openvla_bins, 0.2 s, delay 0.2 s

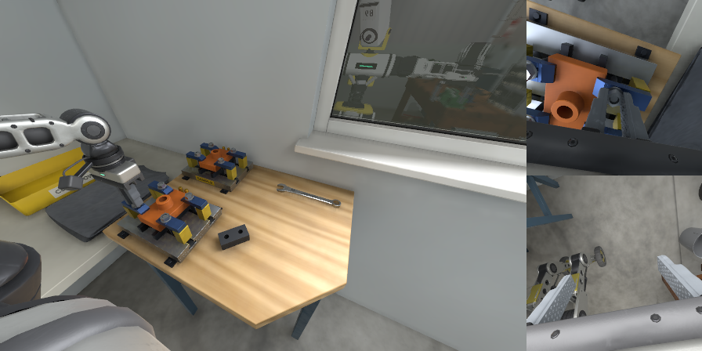R 477 234 105, 0 79 62, 87 31 -39, 110. L -351 68 476, 0 79 61, -94 -21 27, 18. Base. Camera 455, 0 -79 -61

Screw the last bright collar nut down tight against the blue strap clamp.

128 128 128 128 128 128 255 128 128 129 128 105 111 79 128 128 128
